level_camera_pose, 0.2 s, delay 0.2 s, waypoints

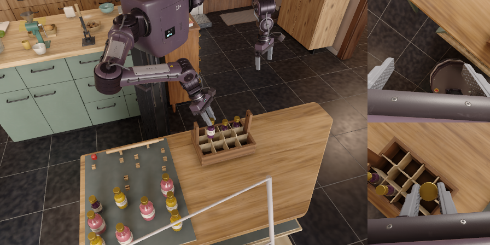R 82 830 825, 43 87 -25, -50 -1 -87, 27. L 387 787 1203, 13 99 -11, -67 0 -75, 110. Base. Camera 1070, -3 71 70, 100 5 0
R521707456543587475450499413027 L597697551513599489433500425110 B500500500

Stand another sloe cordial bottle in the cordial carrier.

R525713478545587479459500409000 L597697551512599488434499425110
